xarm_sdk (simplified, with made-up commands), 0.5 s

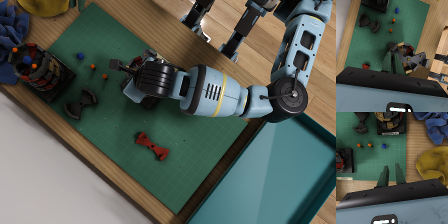R 482 -289 161, 42 8 -90, 20 -98 0, 18. L 561 11 203, 3 -44 -90, -100 -8 0, 7. Base. Camera 689 250 1080, -14 -12 -98, -63 77 -1
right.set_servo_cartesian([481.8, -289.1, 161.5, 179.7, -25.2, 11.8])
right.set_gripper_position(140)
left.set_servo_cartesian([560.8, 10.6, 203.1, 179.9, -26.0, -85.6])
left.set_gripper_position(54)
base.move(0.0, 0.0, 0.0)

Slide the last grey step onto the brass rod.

right.set_servo_cartesian([481.9, -288.9, 161.4, 179.7, -25.2, 11.8])
left.set_servo_cartesian([560.2, 11.0, 173.7, 179.7, -26.0, -85.6])
left.set_gripper_position(0)
base.move(-0.2, -0.1, 0.0)
